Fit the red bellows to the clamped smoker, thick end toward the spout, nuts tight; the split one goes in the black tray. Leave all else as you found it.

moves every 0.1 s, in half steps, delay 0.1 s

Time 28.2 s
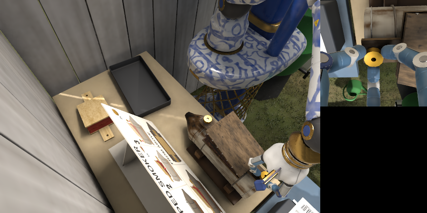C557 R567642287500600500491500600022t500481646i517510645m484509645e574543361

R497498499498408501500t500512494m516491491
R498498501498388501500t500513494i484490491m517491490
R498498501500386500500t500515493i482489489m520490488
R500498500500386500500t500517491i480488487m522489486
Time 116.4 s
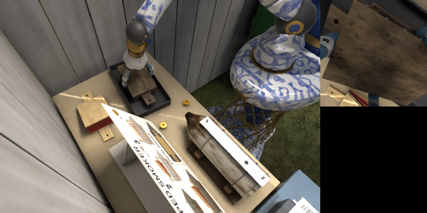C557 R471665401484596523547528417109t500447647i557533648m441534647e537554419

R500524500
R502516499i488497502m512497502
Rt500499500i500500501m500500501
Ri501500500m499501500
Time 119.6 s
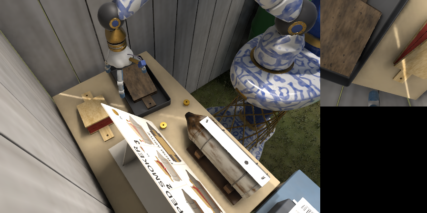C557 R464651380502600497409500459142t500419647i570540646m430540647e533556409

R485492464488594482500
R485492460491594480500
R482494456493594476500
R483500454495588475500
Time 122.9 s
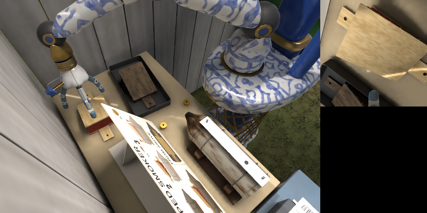C557 R434657356516595474450531581142t500419647i570540646m430540647e497569394

R509558496
R502546499
R500530500
R500516500500502500500
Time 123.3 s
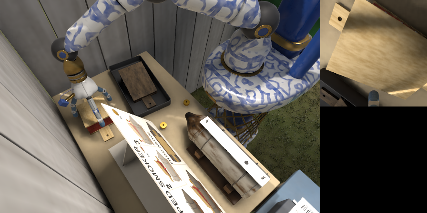C557 R437669355516595474450531581142t500419647i570540646m430540647e496572394

hold
R500500500500500500500
hold
Rt500503500i497498500m502498500
Rt500508500i493496500m507495500
Rt500512500i490494500m510494500
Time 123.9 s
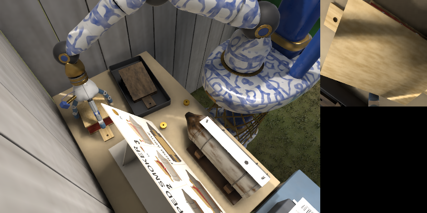C557 R437671355516595474450531581142t500420647i569540647m431540647e495573394

Rt500510500i490494500m510494500
Rt500508500i494496500m510495500
Rt500505500i502501500m499501500
Rt500505499
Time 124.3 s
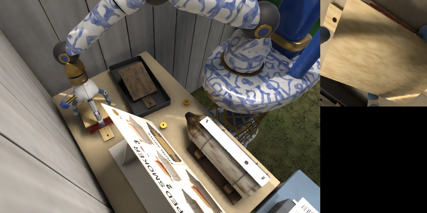C557 R437671355516595474450531581121t500433647i561534646m440533646e495573394

Rt500506499
Rt500507500i500501500
Rt500507500
Rt500497501i495498501m505498501
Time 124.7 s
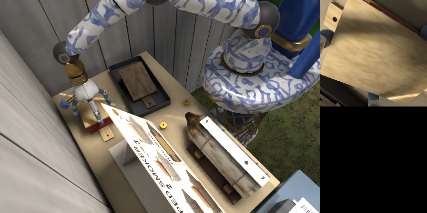C557 R437671355516595474450531581120t500440646i563536646m438535647e495573394

Rt500502501i486492502m514492502
Rt500509501i477487503m523487502
Rt500514500i475486502m524487501
R500496500i476489502
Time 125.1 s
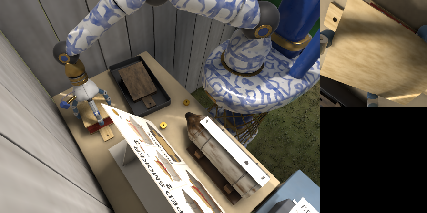C557 R437671355516595474450531581114t500441647i560533647m441532647e495573394

R501482502i476491501m524491501
R502464503t500507500i476492501m524492501
R507444510499494503500i475493501m524493501
R514430520501486504500
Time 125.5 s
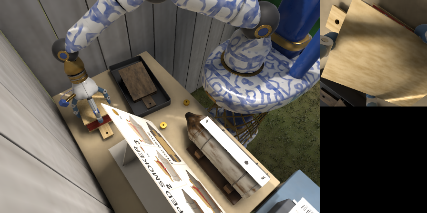C557 R437667355516595474450531581107t500446647i559530648m443529647e496570395

R524422532502480506500
R534420540501474509500i475493501m525493501e541428535
R550428548500454514500m525494501
R565442557502434521500i475494501
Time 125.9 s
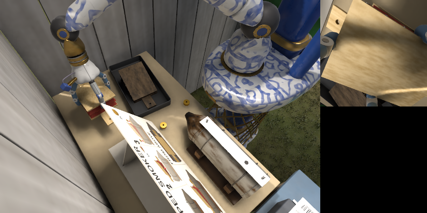C557 R442651361514596476438527573107t500446647i559530648m442530647e503556400

R578456561504422524500m525494501
R584466564506418523500i475495501m524494501
R588468561506416520500m525495501
R588468554510414518500t500506500e586440526
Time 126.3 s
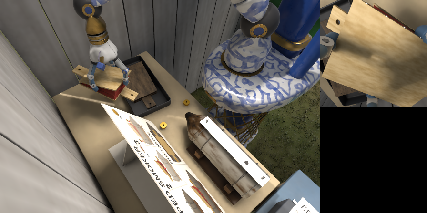C557 R458641374508598484405512529107t500446647i558531648m442530647e519538409

R590468536511410517500
R591468516513406515500
R586470488515404512500i475495501m526495501
R581472462518404509500t500505500
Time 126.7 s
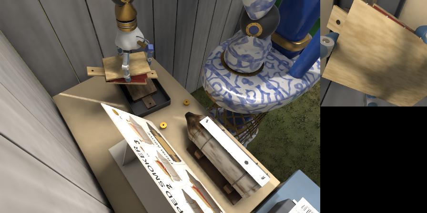C557 R477634383500600494407498463107t500447648i558531648m442531647e540525411

R574474438519406506500
R570474421518410505500m526495501
R564478413518414502500
R559480409519416499500i475495501m526496501e521494471
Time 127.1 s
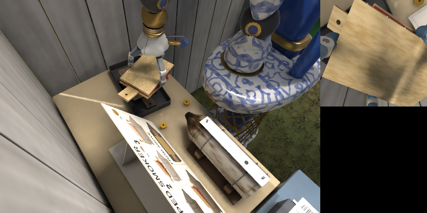C557 R493628371493600506454502411107t500447648i558532647m442531647e556518399

R554484405519420496500t500504500e495502486
R550488403518428498500i475496501e470508491
R547492398515444497500e444514489
R542496399511458498500i474496501e426522480
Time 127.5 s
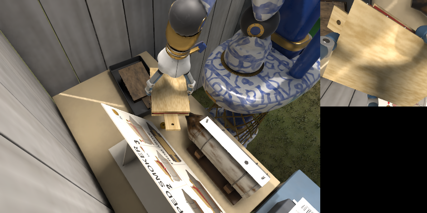C557 R505625351487598515512516402108t500447648i559532647m443532647e556518394

R540502398509464496500t500503500e419530463
R537504398509466496500
R532506401509466496500
R529506410508470497500
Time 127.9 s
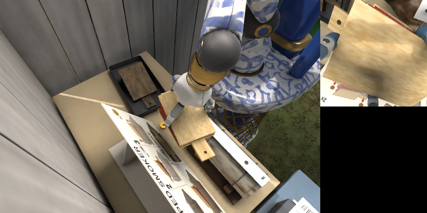C557 R514625329484597520541525412108t500447648i558532647m442532647e539524386

R523504434505478497500i474496501
R515502458502486499500t500502500m527496500
R508498480500492500500
R503498493
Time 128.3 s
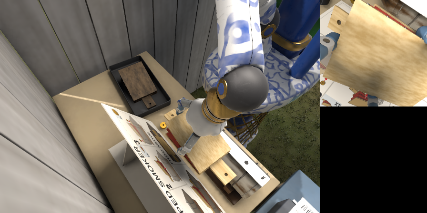C557 R519626313482596522556529422108t500447648i558533647m442532647e532531374

hold
hold
hold
Ri474497501
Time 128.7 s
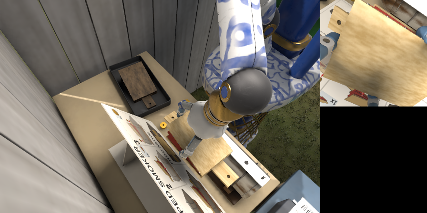C557 R519626313481596522557528423108t500447648i558533647m443532647e531531373

Rt500501500m527497501 B498501500
B490505500
Rm527497500 B479510500
B470514500
B465517500
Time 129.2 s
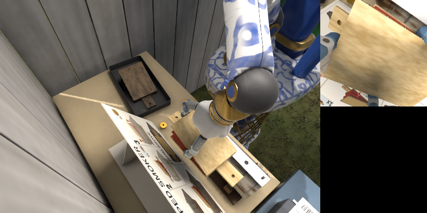C557 R524626313482596522557528423108t500447648i558533647m443532647e537531374

B463519500
B464518500
B470515500
B478510500
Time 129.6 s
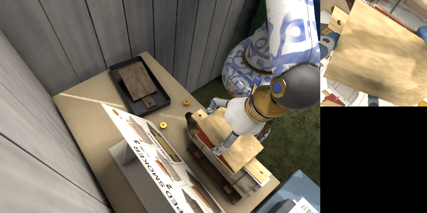C557 R542626315481596522557528423108t500447648i559533647m443532647e554531375

B489505500
hold
hold
hold
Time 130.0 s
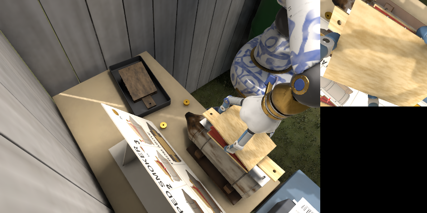C557 R548626316481596522557528423108t500447648i559533647m443533647e560531376

hold
hold
R497506499503500501500
R497514499
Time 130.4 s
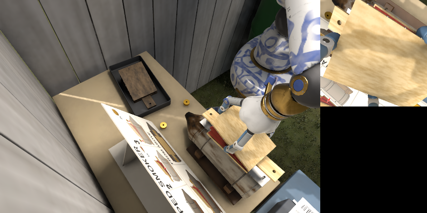C557 R548626316482596522557528423108t500447648i559533647m443533647e560531376

R496520498506500501500
R496520498506502501500
R496518498504502502500
R497514499504500502500
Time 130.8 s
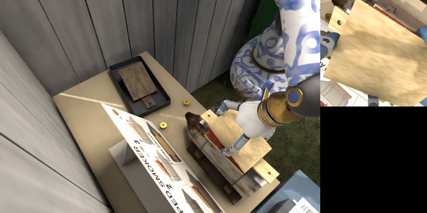C557 R547630315481595526556532423108t500447648i559533647m443533647e558534372

R500508500
hold
R500502500
R500508500
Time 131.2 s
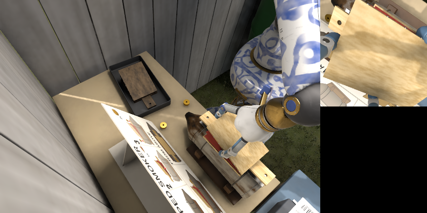C557 R547632315480594527556534424108t500447648i559533647m443533647e557535370

R500510500
R500508500
R500504500
hold
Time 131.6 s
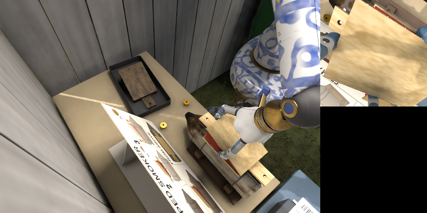C557 R547634315480594527556534424108t500447648i559533647m443533647e557536370

hold
R500506500
R500512500
R500514500
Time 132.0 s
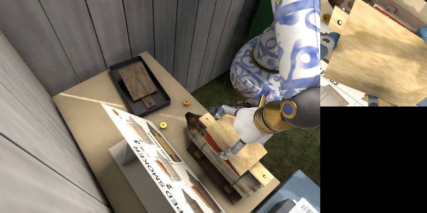C557 R547635315480594527556534424108t500447648i559533647m443533647e556536369

R501514502i482494502m518493502
Rt500501500i493499501m507499501
R500502500t500499500i500501500m500501500
Rt500499500i501501500m499501500
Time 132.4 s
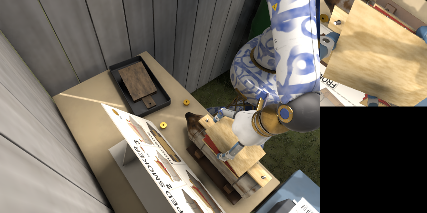C557 R547638315480594527556534424110t500446648i560533647m441533647e556537368

Rt500498500i501501500m499501500
Rt500497500i501502500m499502500
Rt500491500i504504500m496504500
Rt500482500i510508500m490507500
Rt500483500
Rt500488499i504502500m496502500
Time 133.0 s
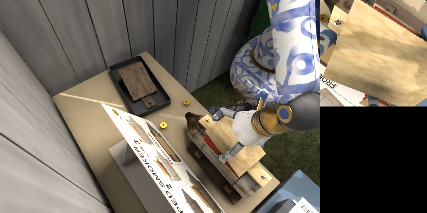C557 R547638315480594527556534424126t500437648i566538647m436537647e555537368

Rt500494499i498498500m502499500
Ri496497500
Ri497498499
hold
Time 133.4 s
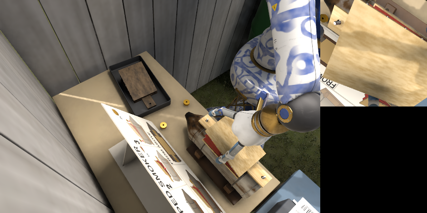C557 R547638315480594527556534424139t500424647i568539647m433539647e555537368

hold
R500484500
R500468500t500502500i497499500m501499500
R501454502t500507500i492496501m506496500
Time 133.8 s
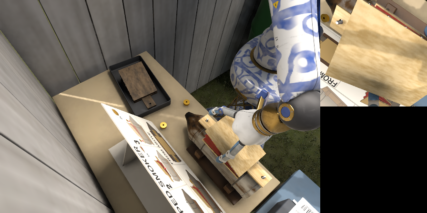C557 R547636315480594527556534424137t500423647i566538646m433538647e556537369

R498442504498496504500t500511499i489494500m509495499
R493424507491490516500t500510499i490494500m509495499e546456543
R486408515486486529500t500507500i490494500m509495500e577440559
R469406529485482546500t500505500i490494500m510494500e612432564
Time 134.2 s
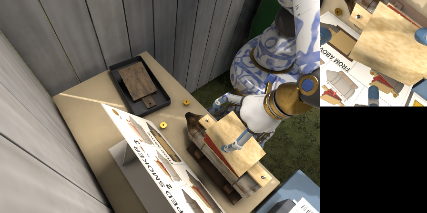C557 R545621316471593521557534425114t500435646i555532647m443533646e563530375

R449418542488480561500t500505500i490494500m511494500
R429444553501482565500t500506500i490494500m510494500
R415470560514486560500t500507500i490494500m510494500
R408496560528490544500t500508500i490494500m510494500
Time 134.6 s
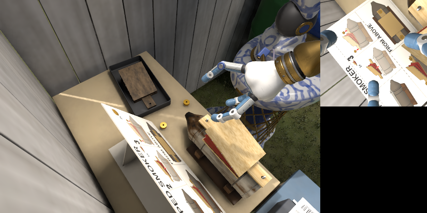C557 R532605326432573510548554431092t500441646i544525647m454526647e588518387

R408520560534494525500t500509500i490494500m510494500
R413548554534498508500t500509500i489494500m511494500
R426574548531498496500t500509500i490494500m511494500e392540484
R441592538523496480500t500512500i495498500m509495500e400544495
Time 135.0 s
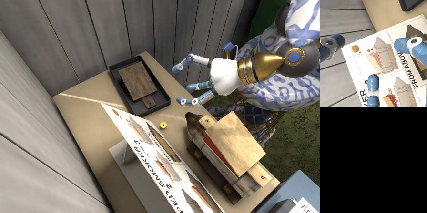C557 R512612338422558522542575449066t500452647i532518647m466519647e578521385

R454604529512494461500t500512500i496498500m505498500e413542511
R464610522500492440500t500512500m503498500e420542535
R471612517488488426500t500501500i496497499m504498499e415550560
R476612514477486419500t500505498i490494496m511494496e404572580
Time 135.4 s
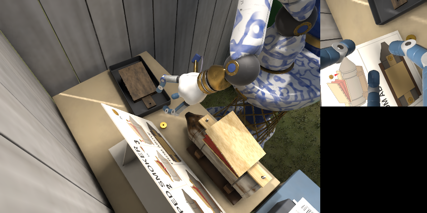C557 R503635344445581523568559457048t500466647i527516647m473515647e558530388

R481610511472488420500t500504500i499500500m501500500e394600589
R485602506473490436500t500507499i495498499m504497499
R491588504478492457500t500499501i505503502m495503502
R497564502487494477500t500500501m496502501
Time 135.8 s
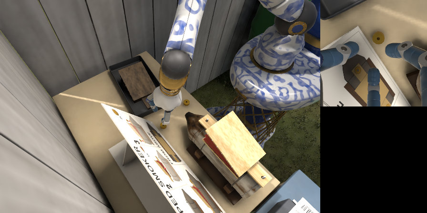C557 R501659346492600505590509458037t500470646i522513645m478513645e537549404

R500542500493496490500
R502520499
R501506502
hold
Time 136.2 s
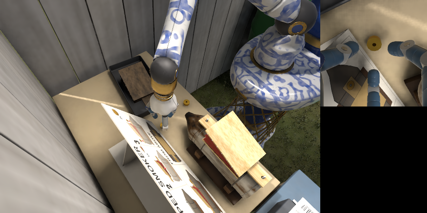C557 R501666345500600500592500460044t500470647i526515647m474515646e531559407

hold
R499516498t500503500i498499500m502499500
R501532497t500504499i497498499m503498499
R499538498t500508497i491495497m509495497
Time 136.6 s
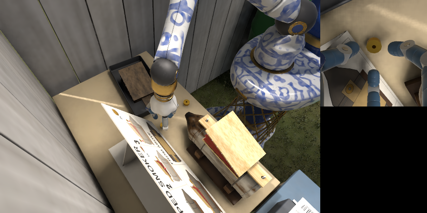C557 R501669345500600500591500460042t500471647i525515647m475515646e531560407

R499536498t500504500i497498500m503498500
R500532500t500507501i494496501m506497501
R502526499t500508502i493496502m507496502
R501514502t500501500i498499500m502499500
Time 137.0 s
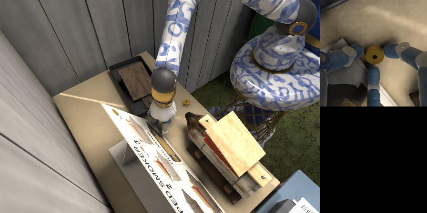C557 R501677345500600500592500460028t500478647i519511646m481511646e528564405

R500504500t500507497i491495496m509495496
Rt500510494i486492492m514492492
Rt500513494i484491491m516491491
Rm515491492
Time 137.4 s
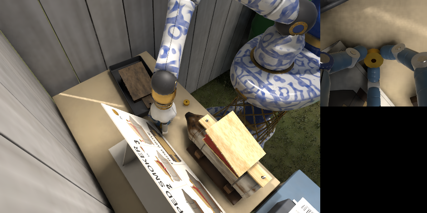C557 R501678345500600500591500460020t500482646i516509646m484509646e528565404

hold
R500496500
R500480500e503494508
R500460500501498502500e511480509
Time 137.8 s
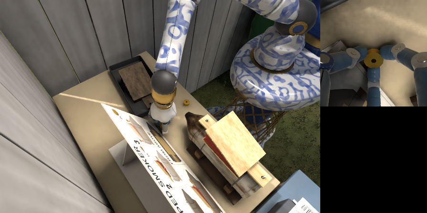C557 R501677345500600500591500460020t500482645i516509646m485509645e528565404

R503434501506496513500e528448498
R508408494511492524500
R517390489519488543500
R523382484526488560500
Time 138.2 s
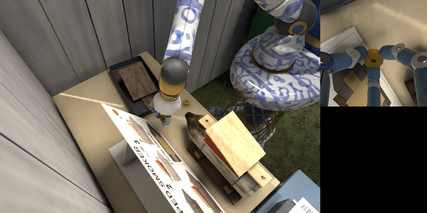C557 R501661345486599506592515464020t500482645i516509646m485509645e534554404

R531382479533486570500e602400416
R539384471532484572500e594430417
R546390461524484568500e581452428
R557398452518482558500e570468443
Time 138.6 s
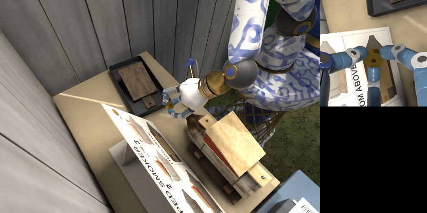C557 R507634340438576520574565483020t500482645i516509646m485509645e555532387

R569414441509480538500e563474464
R578430433500478517500e559474484
R584450428495478503500
R590468422492476496500i484493492
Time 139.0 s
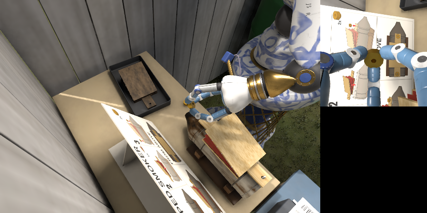C557 R522616326419558510558582495020t500482645i516509646m485509645e571524380

R592482418491476477500
R592494418493476454500e514492517
R589504418497478435500e471508515
R587512414502480421500e425532496
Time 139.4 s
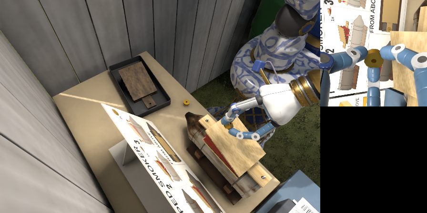C557 R543613309434575494575566502020t500482645i516509646m484509645e578522380

R582524415507482418500e390562466
R576540419512484422500
R561560437513486441500
R543572456511490459500
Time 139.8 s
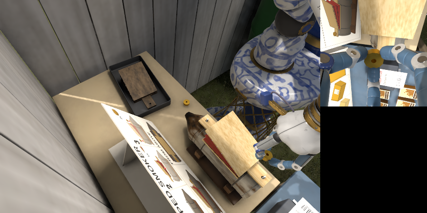C557 R562621292485599496597516516020t500482645i516509646m484509645e558533373

R525562476506494477500
R510544490502496489500
R503522498
R500508500
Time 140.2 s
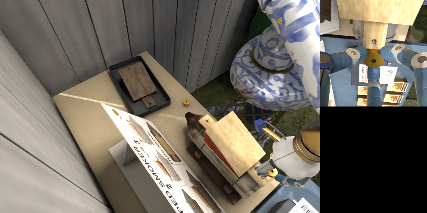C557 R567633287500600501598500521020t500482645i516509646m484509645e550545363

hold
hold
R500510500499500498500
R502522499
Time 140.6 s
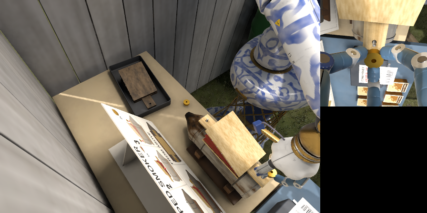C557 R567633287500600500598500521020t500482645i516509646m484509645e549546363

R500526500
R501524502
R501518502
R500512500
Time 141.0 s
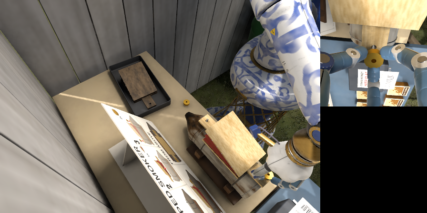C557 R568639287500600500598500521020t500482645i516509646m484509645e548548362

R500510500
R500508500
R500504500
hold
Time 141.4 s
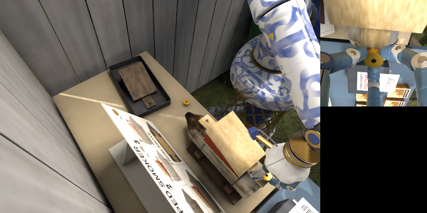C557 R568641287500600500598500521020t500482645i516509646m484509645e548549361

hold
R500504500t500513494i482490490m518490490
R500508500500508500500t500518491i476487485m523486485e496506498
R500506500500546500500i475487484m524486484e508494497
R500500500500588500500t500519490
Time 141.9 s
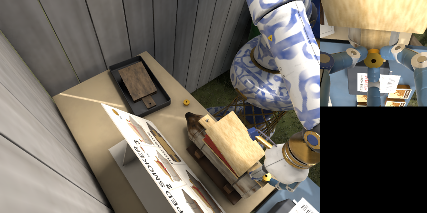C557 R568642287500600500598500518019t500483645i516509645m485509645e547549361

R500500500500606500500
R500500500500610500500e530476494
R500500500500610500500
R500500500500608500500
